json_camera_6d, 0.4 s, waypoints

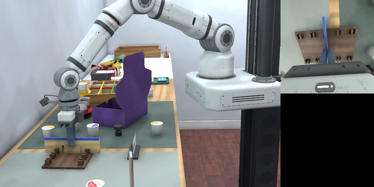R -234 168 1248, 3 97 25, 11 -25 96, 5. Base. Camera 509, -3 -97 -25
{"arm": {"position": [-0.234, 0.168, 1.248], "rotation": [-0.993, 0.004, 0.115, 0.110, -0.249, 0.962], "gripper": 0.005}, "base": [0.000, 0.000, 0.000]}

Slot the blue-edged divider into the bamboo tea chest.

{"arm": {"position": [-0.235, 0.148, 1.242], "rotation": [-0.993, 0.003, 0.115, 0.110, -0.249, 0.962], "gripper": 0.000}, "base": [0.000, 0.000, 0.000]}
